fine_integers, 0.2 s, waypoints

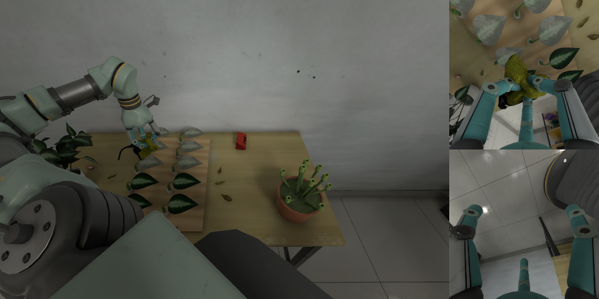R 252 -430 201, 0 0 -100, 16 99 0, 142, tips 0 -82 147, 71 41 147, -71 41 147. L 278 572 242, 0 -1 -100, 64 -76 1, 10, tips 0 15 144, 4 -8 141, -15 0 143. Base. Head 40 46. Camera 84 52 703, 53 44 -72, 64 -77 0
25173,-43025,20085,2598,31291,50,14210,0,-8183,14668,7072,4082,14673,-7071,4081,14674,27754,57173,24160,29392,10731,-54,1000,0,1467,14441,391,-821,14131,-1523,-32,14270,0,0,0,6979,8060

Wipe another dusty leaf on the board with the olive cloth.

25148,-43014,20070,2602,31303,47,14210,0,-8180,14669,7068,4080,14675,-7068,4079,14675,25023,63172,24125,29509,10705,-30,3311,0,-1762,12059,-2407,1381,11005,2526,1441,10763,-7,4,0,6977,8060
